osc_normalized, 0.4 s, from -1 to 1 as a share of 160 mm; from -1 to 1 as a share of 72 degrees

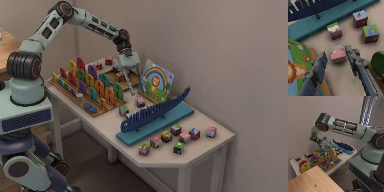R 561 53 72, -4 -76 -64, -100 5 0, 44. Base. Camera -292 -1671 1312, 38 74 -55, 89 -45 1

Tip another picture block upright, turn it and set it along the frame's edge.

[-0.003, -0.004, -0.150, 0.000, 0.000, 0.000, 0.36, 0.000, 0.000, 0.000]
